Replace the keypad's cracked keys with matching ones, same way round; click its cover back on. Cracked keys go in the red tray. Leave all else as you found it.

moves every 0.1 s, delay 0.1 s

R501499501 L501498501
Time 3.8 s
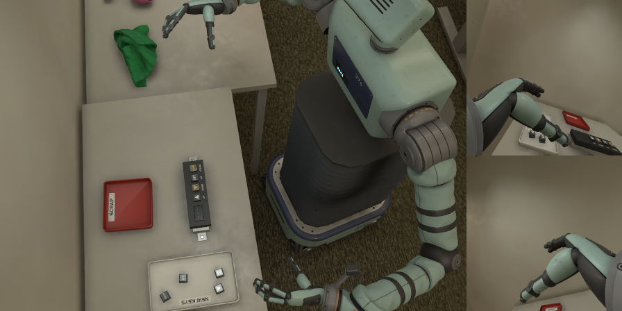C566 R478706412478519404405475517081t513490603i518589604m503590605e492750505 L524766300436528571576530557081t513510603i518411604m503411605e628792314

Rm500499500
Ri498500500m500484499
R501498501i496500500m500463488
Ri496500500m501452468
Ri497500500m502463463
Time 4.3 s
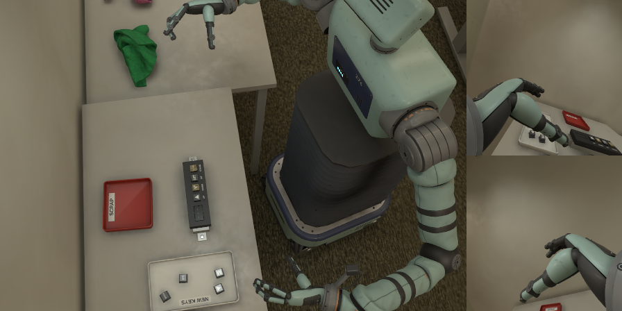C566 R478706412478519404405476517069t513490603i515589604m504554594e492750505 L524766300436528571576530557081t513510603i518411604m503411605e628792314

Rm502483472
hold
Rm500498494
Rm500499495
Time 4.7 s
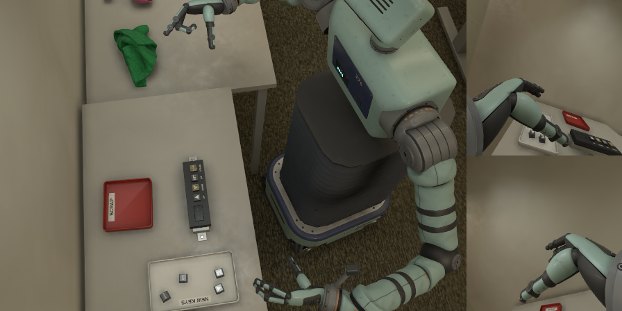C566 R478706412478519404405476517061t513490603i513589604m505537567e492750505 L524766300436528571576530557081t513510603i518411604m503411605e628792314

Lm500501500
Li498500500m500516499
Li496500500m500537488
Li496500500m501548468
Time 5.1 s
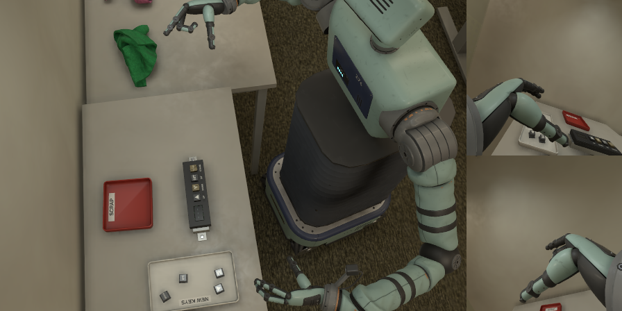C566 R478706412478519404405476517061t513489603i513589604m505536562e492750505 L524766300436528571576530557079t513510603i516411604m503427604e628792314

Li497500500m502537463
Lm501517472
hold
Lm500502494
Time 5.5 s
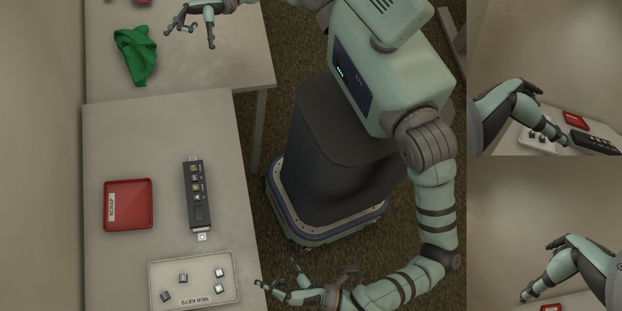C566 R478706412478519404405476517061t513489603i513589604m505536562e492750505 L524766300436528571576530557061t513511603i513411604m505463567e628792314

Lm500500495
R500501499501500500500t500505501i500496501 L497500502499501499500t500494501i499505501
R499505495502500500500 L492502503499502498500t500489501i500511501
R497512487505499499500t500505501i500495501 L483505505498504496500t500488501i500512501
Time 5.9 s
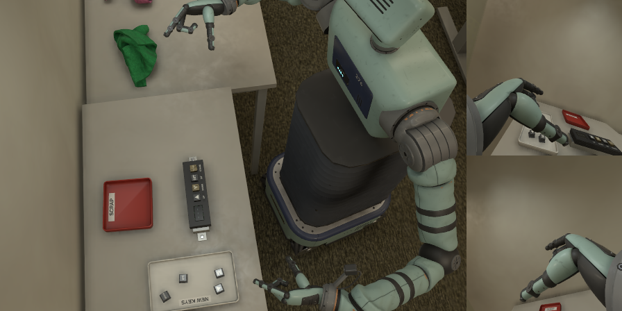C566 R478707411478520405405475517057t513492604i513587605m505536562e492750504 L523766300437529572577529556056t513508604i513414605m505463562e628791313

R494520478509498497500t500504501i500496501 L472509508496507493500t500487500i500513500
R493527472512498497500t500519502i500481502m500500499 L462512510494509490500t500488500i500512500
R492532468514498497500t500503500i500497500m500501500 L457514513492511489500t500488500i500512500
R493535468514498496500t500515501i500485501 L455515517491513487500t500495500i500505500
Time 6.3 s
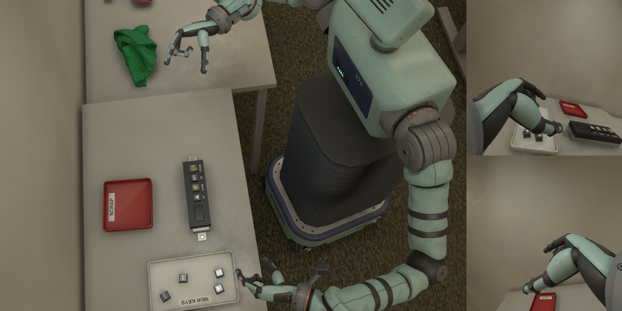C566 R474720398482537409403477510037t513505606i513573607m505536562e489752495 L507773305453543577588522542031t513491605i513432605m505463562e612785305

R495537469515498496500t502536494i502465493m500500498 L455515519491514486500t501482498i501516498m501501499
R497538471515497497500t500505500i500494500m500499500 L459513519491513486500t500499500i500502500m500501500
R498538472516497496500t500486499i500516499m500500501 L465511518491512486500t500498500i500503500
R499539474516497496500t499474500 L474508514493510489500t500493499i500508499
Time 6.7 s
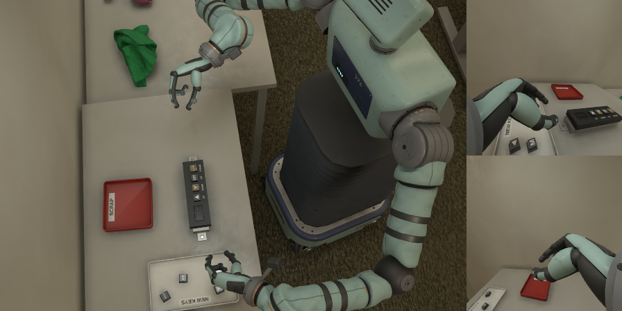C566 R472736386487556418402481502012t513521605i513556606m505536561e487753486 L491780312477558578597508523017t513482604i513440605m505464562e595778300

R501541475517497496500 L484505509495507493500t503470490i504530489m500500498
R502542476517497496500 L493501506t500495499i500505499m500499500
R503543478518497496500 L498499503499501499500t499508501i499490502
R505544480519497495500 Lt498515504i498482505
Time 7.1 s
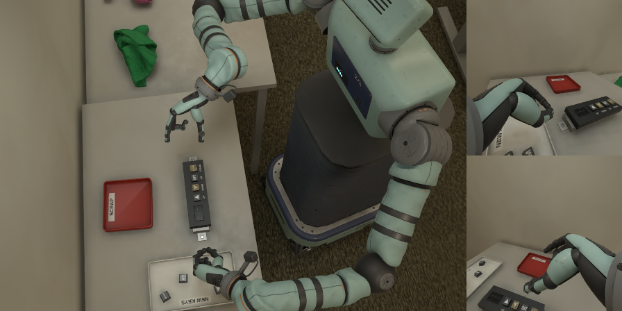C566 R472756375495576435401488494046t512499605i513579606m505537563e486755474 L485782315490564576599500513000t514469601i514454602m505464561e582773301

R505544481520497495500 L501498501m500500501
R504541484518497496500
R503536488513498497500
R503526491507499498500
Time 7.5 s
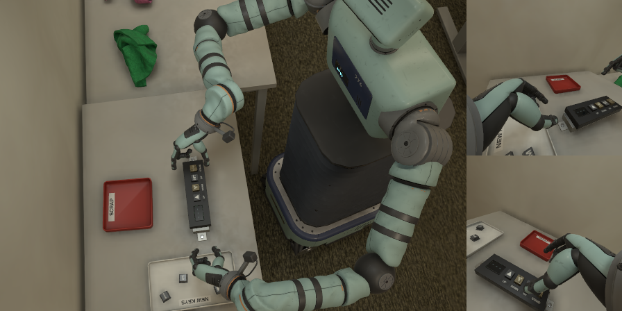C566 R474777367504591459401498487047t513499605i513579606m505537563e487757462 L484782315490564576599500513018t512482605i513440605m505463562e582772301

R503516494
R502508498
R501502501
hold
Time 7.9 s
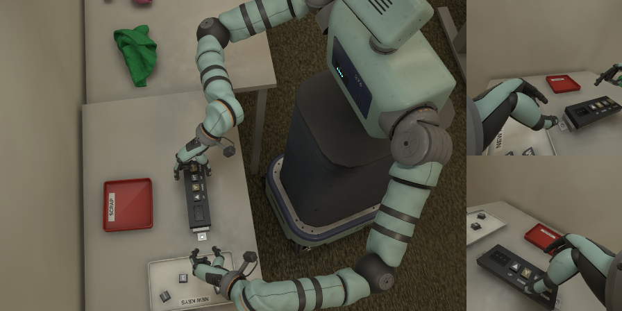C566 R475784365505593463401500487047t513499605i513579606m505537563e489760457 L485782315490564576599500513018t512482605i513440605m505463562e582772301

hold
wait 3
L501497502
R501497502e498496500 L502497503
hold
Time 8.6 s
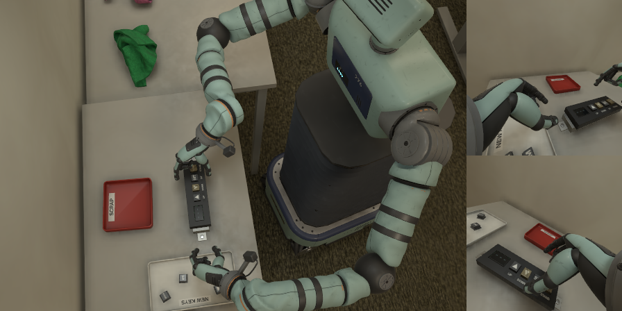C566 R475784365505593463401500487047t513499605i513579606m505537563e489760458 L485782315490564576599500513018t512482605i513440605m505463562e582772301

hold
L500497501
R501498502
R501500501
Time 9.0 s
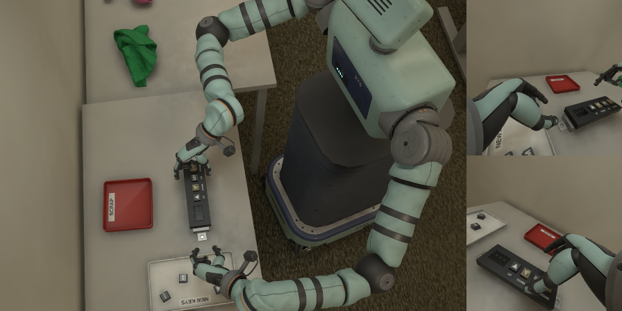C566 R475783365505593463401500487047t513499605i513579606m505537563e488759458 L485782315490564576599500513018t512482605i513440605m505463562e582772300

R502504499
R503510496
R503517492
R503522491
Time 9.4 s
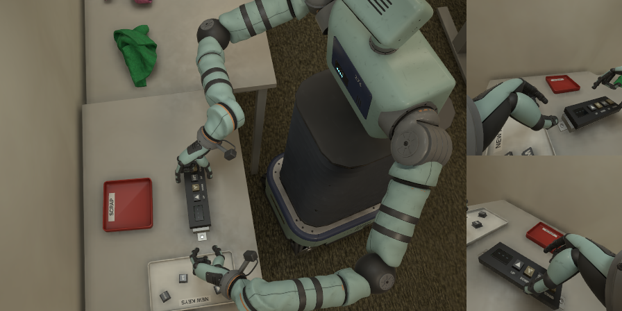C566 R476789363505593463401500487047t513499605i513579606m505537563e490762456 L485782315490564576599500513018t512482605i513440605m505463562e582773300

R503522493500499500500
R502518495
R502513498 L501498502
R501508500
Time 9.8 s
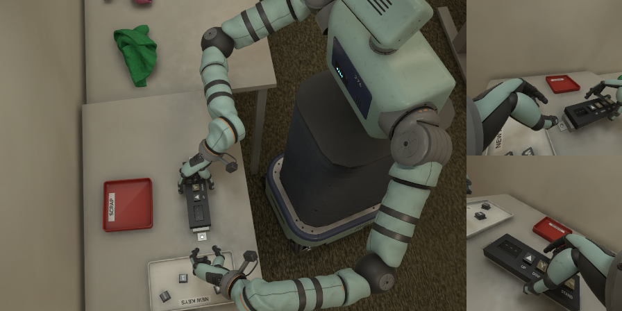C566 R476797360505593463401500486047t513499605i513579606m505537563e492765454 L485782315490564576599500513018t512482605i513440605m505463562e582773300

hold
R501499501
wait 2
Rt500504500i500497500
hold
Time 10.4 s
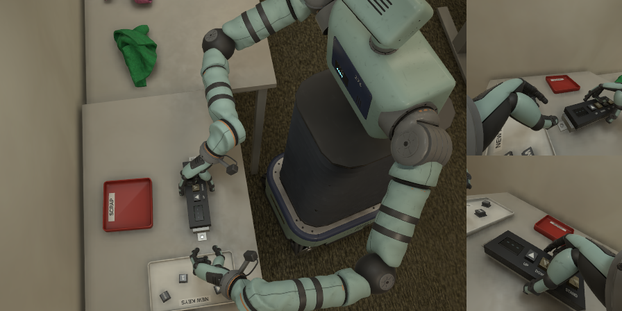C566 R476798359505593463401500486042t513502605i513577606m505537563e492766454 L485782315490564576599500513018t512482605i513440605m505463562e582773300

Rt500504500i500497500
Rt500503500i500497500
Rt500503500i500497500
Rt500503500i500497500
Rt500503500i500497500
Rt500503500i500497500
Rt500503500i500502500
Rt500503500
Rt501512499i501487499m500500499
Rt502531494i502467494m500500497
Rt504545484i505454483
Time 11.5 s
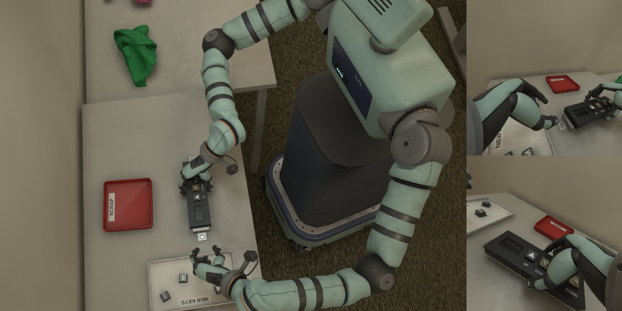C566 R476799359505593463401500486033t513509605i513572606m505537562e492766454 L485782315490564576599500513018t512482605i513440605m505463562e582773300

Rt504545484i505455484m500500497
Rt505548481i506453481m500500497
Rt505547481
Rm500500497
hold
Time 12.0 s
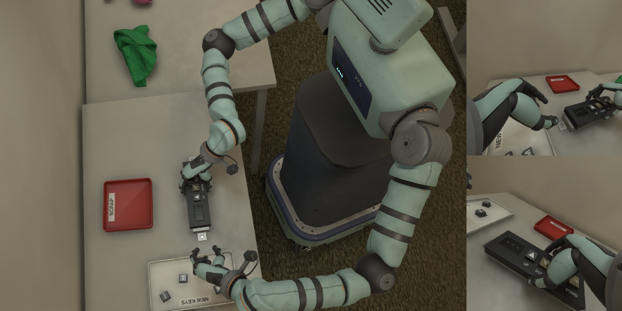C566 R477798360505593463401500486031t513510605i513571605m505537558e492767454 L485782316490564576599500513018t512482605i513440605m505463562e582773300

hold
R499496501m500500498
R500494501
R500492501
R500490502m500501498
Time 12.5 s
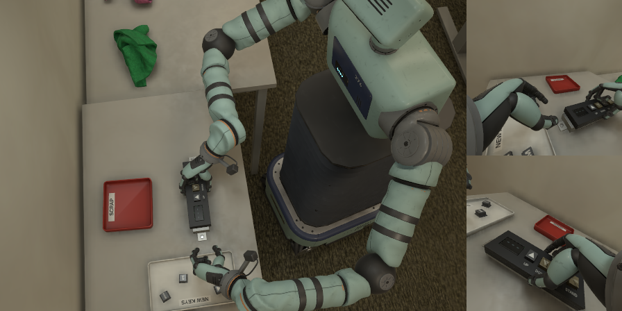C566 R477798359506593463401500486031t512510605i513571605m505537555e492766454 L485782315490564576599500513018t512482605i513440605m505463562e582773300

R500489502
R501494502
R500496501
hold
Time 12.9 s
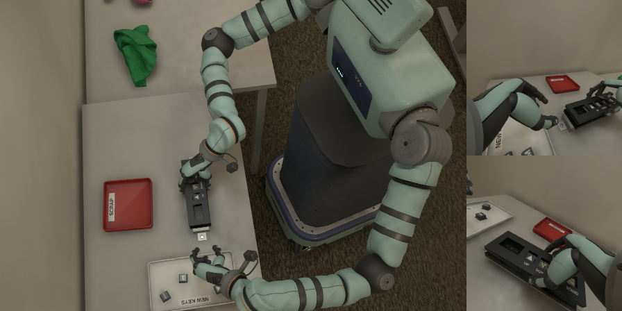C566 R476796360505593463401500486031t512511604i513573605m505538553e492765454 L485782316490564576599500513018t512482605i513440605m505463562e582773300

hold
hold
R501493502t505542484i505454483
R501486504t504537488i504458487
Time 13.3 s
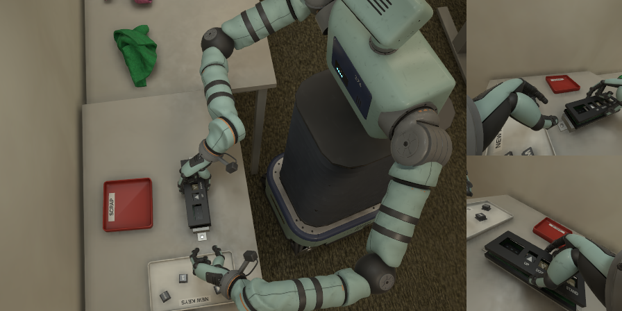C566 R476795360505593463401500486031t512512604i513573605m505538553e492765454 L485782315490564576599500513018t512482605i513440605m505463562e582773300

R500482513t504533490i504462490
R498482525t503531492i503465492e492491520 L501498502
R497488538t503529493i500467493 L499499508
R496495549t505527494i497468493 L498501515
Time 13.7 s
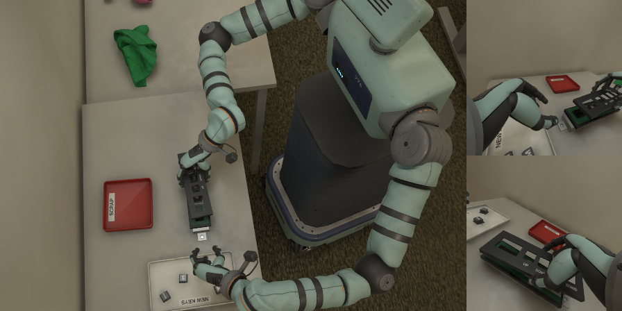C566 R476788367505593463401500486032t511511604i517572606m505538553e489762463 L485782316490564576599500513018t512482605i513440605m505463562e582773301

R496498553i500470494 L496503526499500500500
R496499553t504527494 L494505535e494512510
R496499552t503527494i502472494 L493506540499499500500
R496499551t502526495i503472495 L492506543499499500500
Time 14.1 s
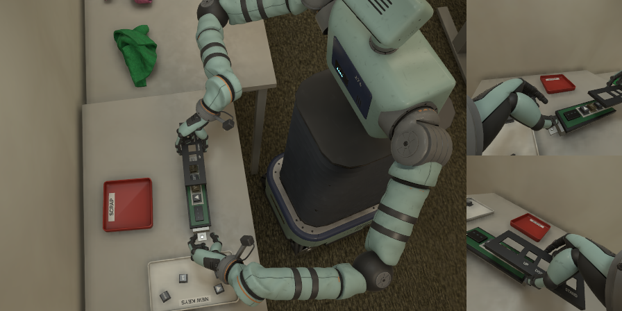C566 R474788387505593462401500486033t514510605i512572605m505538553e489762480 L483784326490565575599500513018t512482605i513440605m505463562e581776303

R496500547 L492506544499500500500
R497500541t500526495 L493507543499500500500
R498499529i502473495 L493507542499500500500
R499498517 L493507540
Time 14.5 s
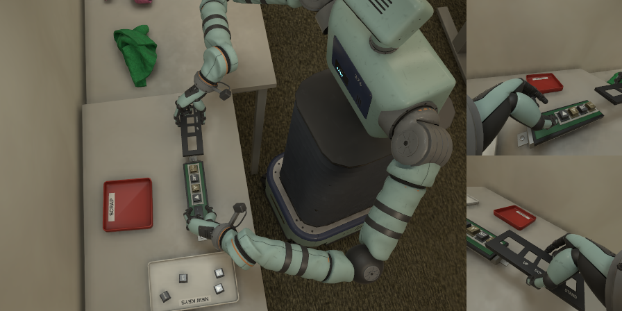C566 R472788409505593462401500486033t514509605i512571605m505538553e494759504 L479788347490566574599500514018t512482605i513440605m505463562e576781309

R500499508 L494511531
L497514520499500500500
L499514511
L501510504e500509509
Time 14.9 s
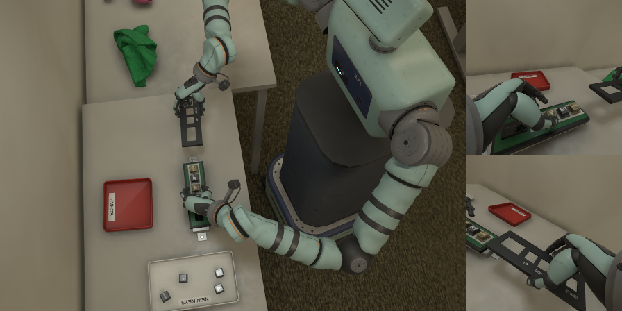C566 R471788412505593463401500486033t514509605i511571605m505538553e495758506 L476793359490567573599499514018t512482605i513440605m505463562e573784313

L501505501e501506506
Rt500526495
hold
hold
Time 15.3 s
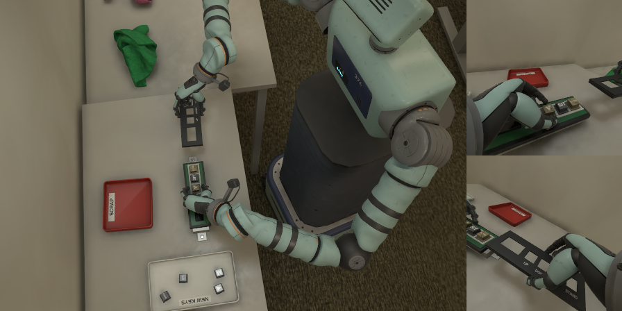C566 R472788412505593463401500486033t513509605i511571605m505538553e495758506 L476797360490567573599500514018t512482605i513440605m505463562e574786315

hold
hold
hold
R501498499 L502498499
Rt499526495i504473496
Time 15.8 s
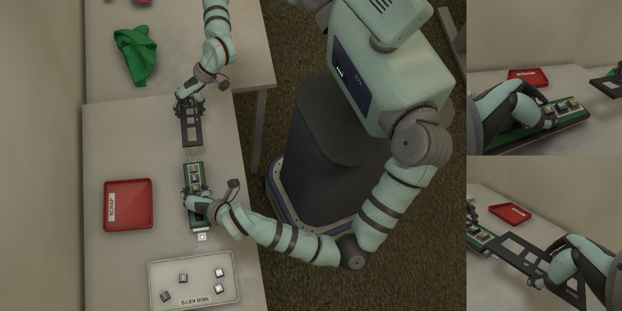C566 R471788412505593463401500486033t512509605i511571605m505538553e495758506 L476797360490567573599500514018t512482605i513440605m505463562e574786315

L501499499
hold
hold
Rt504525495 Lt501496500i500503500
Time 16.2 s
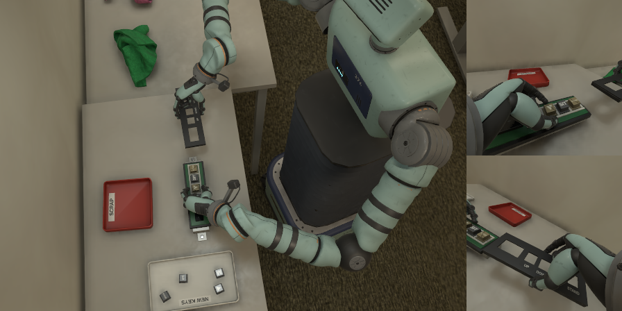C566 R471788412505593463401500486033t509509604i513571606m505538553e495758506 L476797360490567573599500514018t512482605i513440605m505463562e574786315

Lt501493500i500505500
Lt500494500i500505500
Lt500495500i500506500
Lt500496500i500506500
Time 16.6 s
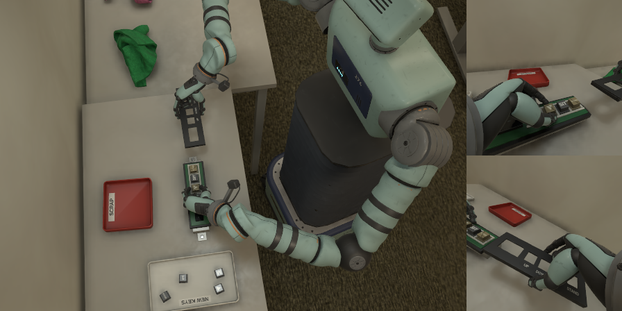C566 R471788412505593463401500486033t510509604i513571606m505538553e495758506 L476797360490567573599500514009t513476605i513445606m505463562e574786315

Lt500495500i500506500
Lt500500499
Lt500495498i501505498
Lt500491497i501509497m500500498
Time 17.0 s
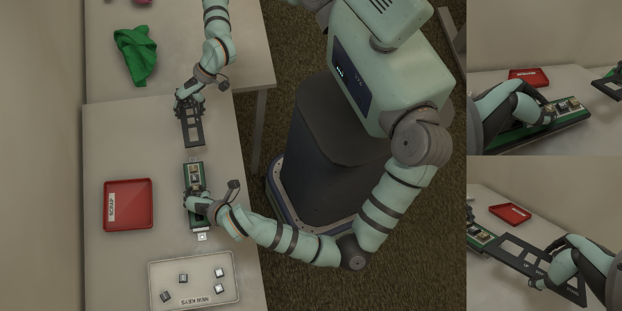C566 R471788412505593463401500486033t511509604i513571606m505538553e495758506 L476797360490567573599500514008t513476605i513447606m505463562e574786315

Lt501487497i502512496m500500497
Rt504526495i502474495 L501497500t501489497i502511496
L501492500t500493498i501507498m500500497
L500485501m500500497
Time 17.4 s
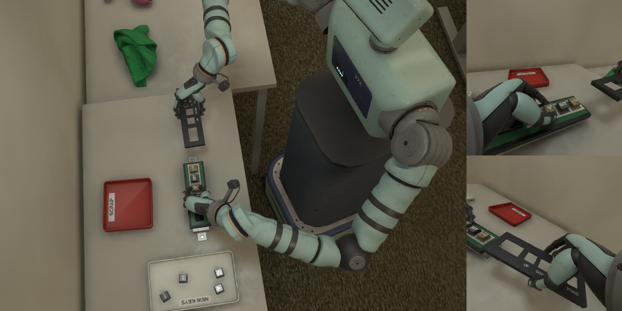C566 R471788412505593463401500486033t512509604i513571606m505538553e495758506 L476796360490567573599500514006t513475604i513449605m505463559e574786315

L494476500500498501500t500495499i500504499
L485471500501497501500m500500497
R501499500 L470483499501494500500
R501499500 L456498499501492500500m500500499
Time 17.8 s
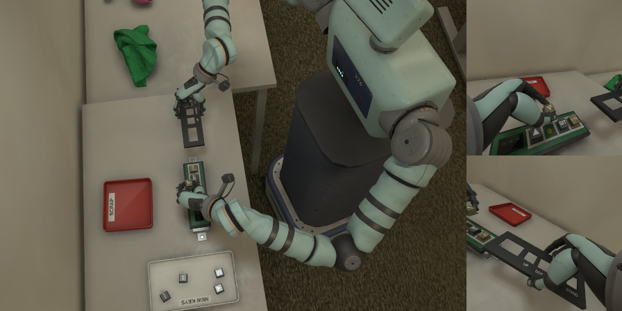C566 R472788412505593463401500486033t512509604i513571605m505538553e495758506 L468787359486567573598500519007t513475604i513448605m505463556e566780315

L450505499501491501500t501493498i501506498
L450507499501490501500t501492498i501507498m500500499
L450507499501489501500t501491498i501508498
L452509499500490501500t501491497i501509497m500500498
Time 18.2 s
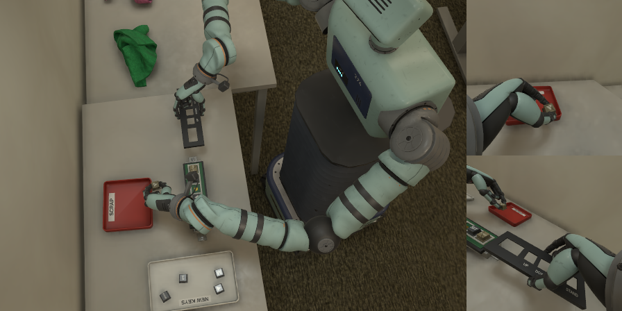C566 R471788412505593463401500486033t512509604i513571605m505538553e495758506 L448789359477565573595499530006t513474604i513448605m505463555e555777323

L462516499500492501500t501490497i502510497
L473523499500493501500t501489497i502511496m500499498
L487525499
L498522499
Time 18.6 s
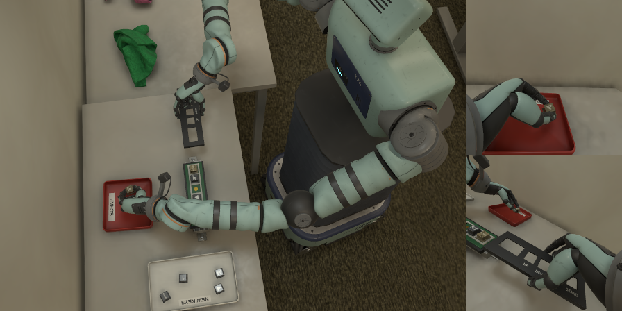C566 R471788412505593463401500486033t512509604i513571605m505538553e495758506 L432799359470564571592500540006t513474604i513449605m505462553e541769339

L502515499
L502508500t501491497i501508497
L502503500t500494499i500505499
Lt500495499i500504499m500501501
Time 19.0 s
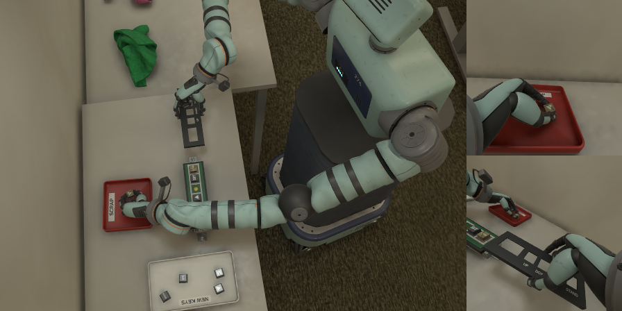C566 R472788412505593463401500486033t512509604i513571605m505538553e495758506 L431804359469564570592500540006t513474604i513448605m505462553e540769341

Lm500501502
hold
Lm500500502
hold
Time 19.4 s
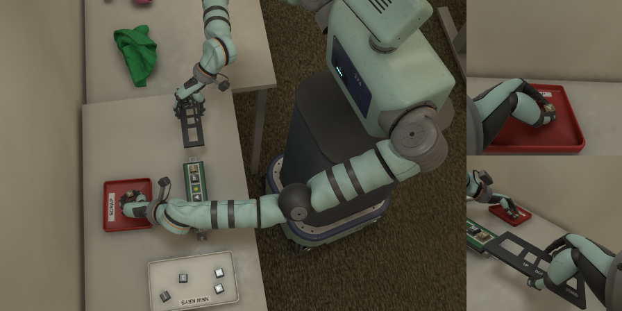C566 R471788412505593463401500486033t512509604i513571605m505538553e495758506 L431805359469564570591500540006t513474605i513448605m505463555e540769341

L504497500
hold
hold
L503498500
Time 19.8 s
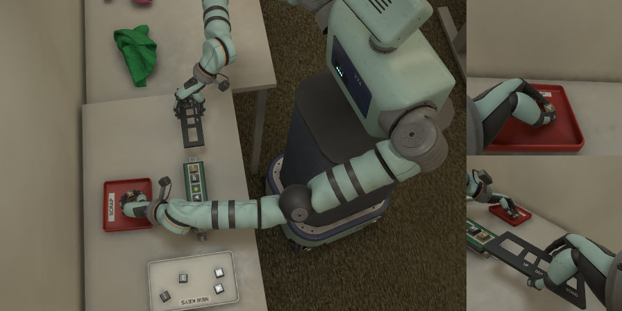C566 R471788412505593463401500486033t512509604i513571605m505538553e495758506 L432804359469564570591500540007t512474605i513448605m505463555e540769341

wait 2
Lt500498499i500503499
Lt501500500i500501500
Lt500501500i500499500
Lt500502500i500498500
Lt500502500i500497500
Lt500503500i500497500
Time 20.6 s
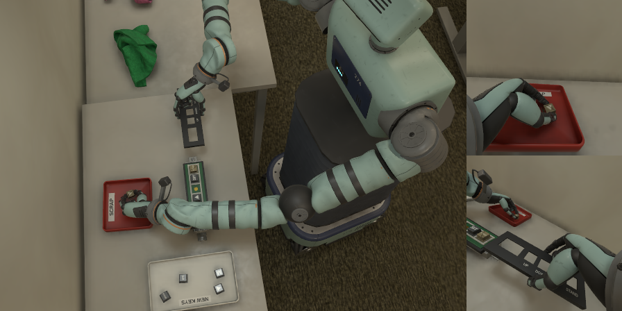C566 R471788412505593463401500486033t512509604i513571605m505538553e495758506 L432804359469564570591500540009t513476605i513446605m505463556e541770341

Lt500506500i500494500m500500502
Lt500505500m500499503
Lm500499503
Lm500500502
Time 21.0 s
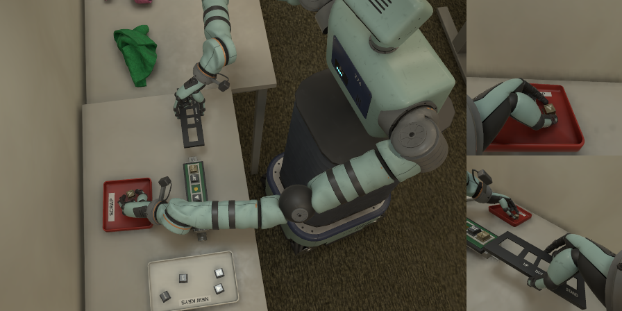C566 R471788412505593463401500486033t512509604i513571605m505538553e495758506 L432804359469564570591500540017t512481605i513440605m505462558e541770341

Lm500500502
hold
L503495500m500500502
L503490500
L504481499
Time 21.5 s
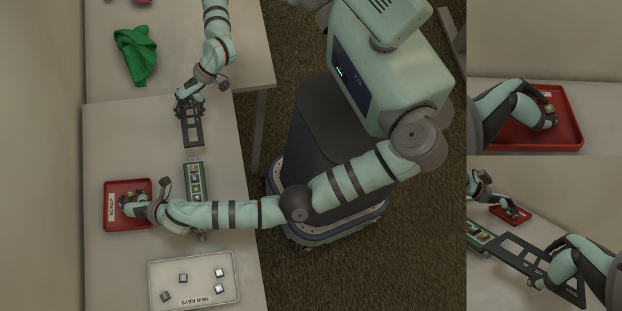C566 R471788412505593463401500486033t512509604i513571605m505538553e495758506 L432804359469564570591500541019t512482605i513439605m505462560e541770340

L506470497
L513469489m500501501
L523477477
L530488468500500500500
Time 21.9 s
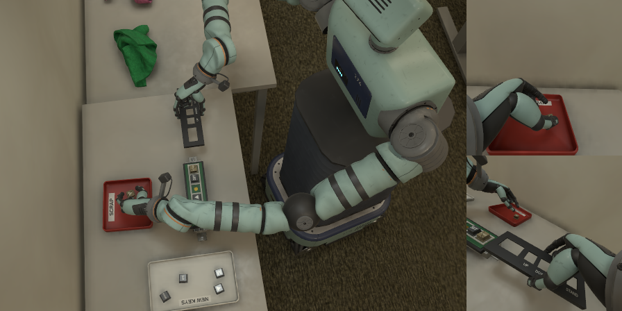C566 R471788412505593463401500486033t512509604i513571605m505538553e495758506 L435793355469565570591500541018t512482605i513439605m505463561e546772330

L534495464m500500501
L535498463500501500500
L535499463
L535500463
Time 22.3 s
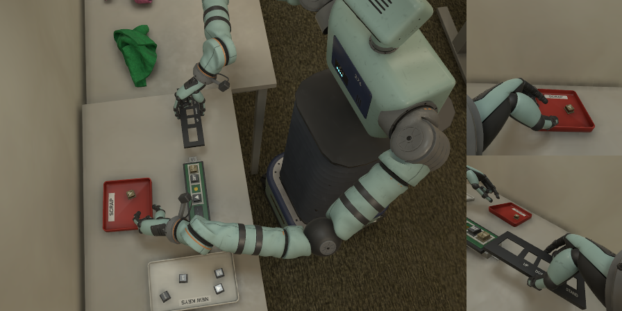C566 R472788412505593463401500486033t512509604i513571605m505538553e495758506 L448791341469565569591500541018t512482605i513439605m505463562e556776320

L534500463499501499500
L534499463
L534499463
L534499463
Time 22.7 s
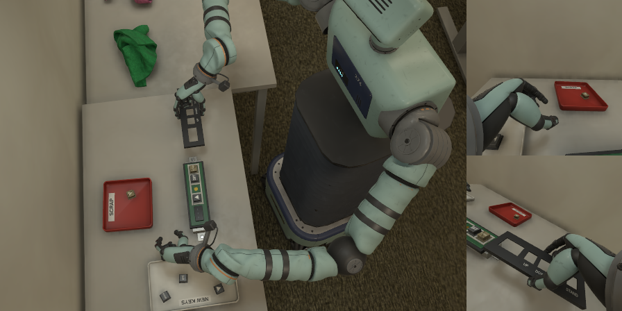C566 R472788412505593463401500486033t512509604i513571605m505538553e495758506 L463791324470566569591500540018t512482605i513439605m505463562e570778310

L534499463
L534499464
L533499464499500500500
L533499464
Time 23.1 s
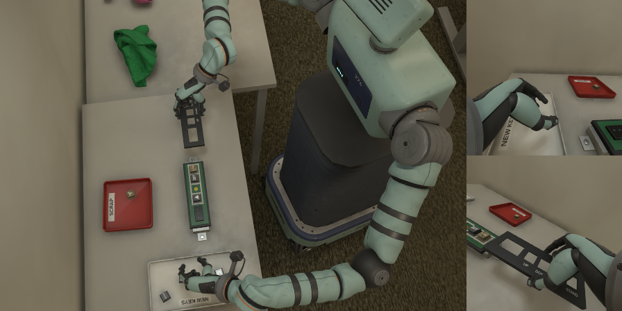C566 R472788412505593463401500486033t512509604i513571605m505538553e495758506 L478792307470566569591500540018t512482605i513439605m505463562e583777303

L534499464
L532500466
L528501471500501499500
L520503481
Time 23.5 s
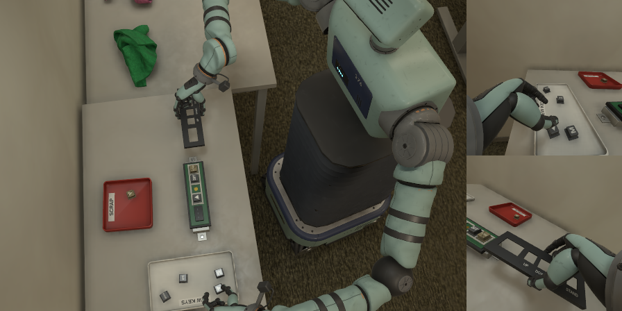C566 R472788412505593463401500486033t512509604i513571605m505538553e495758506 L494792289470566568592500540018t512482605i513439605m505463562e595775298

L508506495
L501506503
hold
Rt504526495 L501499502499500500500
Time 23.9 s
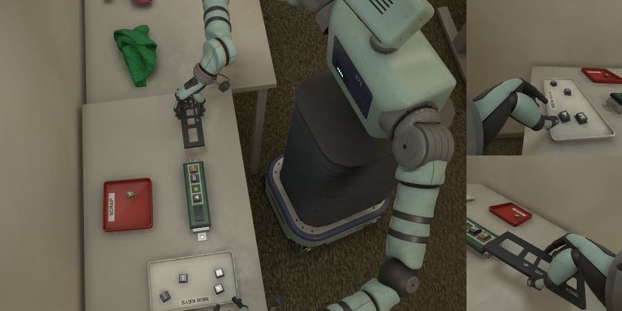C566 R472788411505593463401500486033t512509604i513571605m505538553e495758506 L497795286470567569592500540018t512482605i513439605m505463562e596776299

L501498501
hold
hold
hold
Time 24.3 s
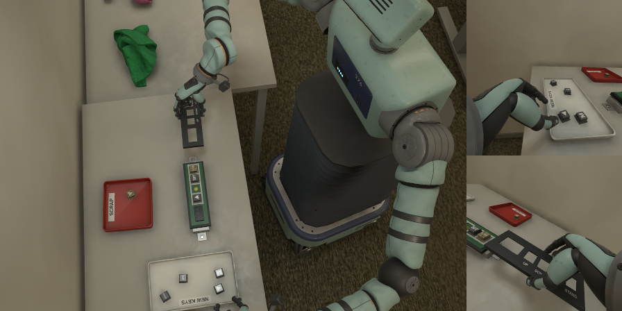C566 R472788411505593463401500486033t514509605i513571605m505538553e495758506 L497795286470567568592500540018t512482605i513439605m505463562e596776299

hold
Rt500527495 L500498502
L499499502
hold
hold
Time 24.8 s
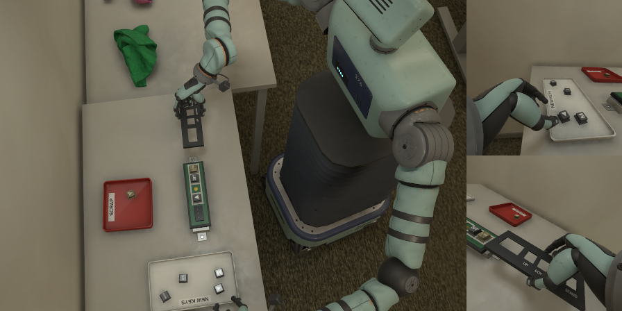C566 R472788412505593463401500486033t513509605i513571605m505538553e495758506 L496795286470567568592500540018t512482605i513439605m505463562e596776299

L499500505
L497502509
L495506515
L493510520
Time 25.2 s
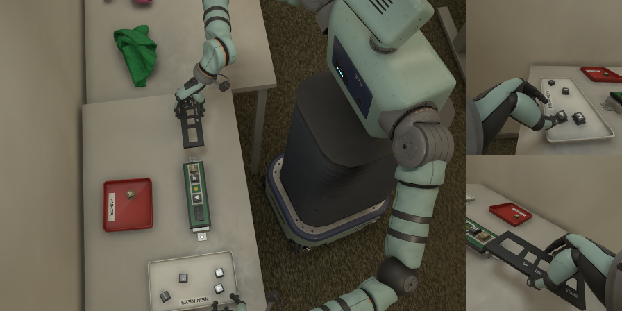C566 R472788412505593463401500486033t513509605i513571605m505538553e495758506 L495797290471567568592500540018t512482605i513439605m505463562e595777300

L494512517
L496512513
L498511508
L500508504
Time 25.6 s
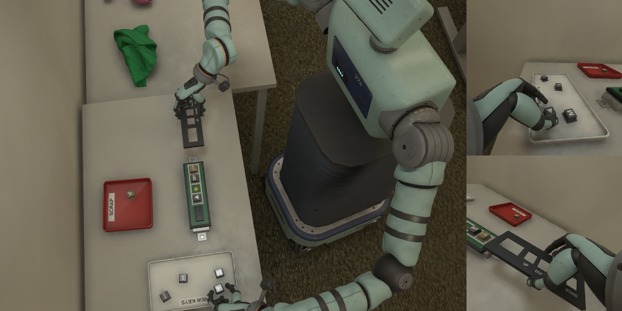C566 R472788412505593463401500486033t513509605i513571605m505538553e495758506 L492803296471567568592500540018t512482605i513439605m505463562e595781302

L500503501
hold
L501498501
hold
hold
